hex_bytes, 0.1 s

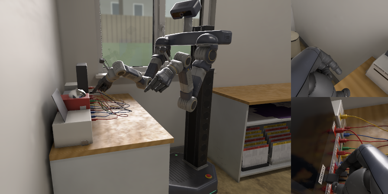R -320 251 1206, -71 69 -17, -13 12 98, 6, tips 12 32 124, 15 61 126, 7 45 63, -10 43 56, -22 42 50. L 8 180 912, -72 68 10, 14 1 99, 18, tips 15 -24 124, 15 -71 125, 6 -43 74, -10 -40 66, -21 -39 60. Base. Camera 1175, 0 23 97, 100 0 0

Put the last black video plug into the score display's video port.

8107EF80C81E88087DFFF7FB80F7F28007F47F3800800800800800800800800800800800800800800800CE5800800800800800800800800800800800800800800800800800800
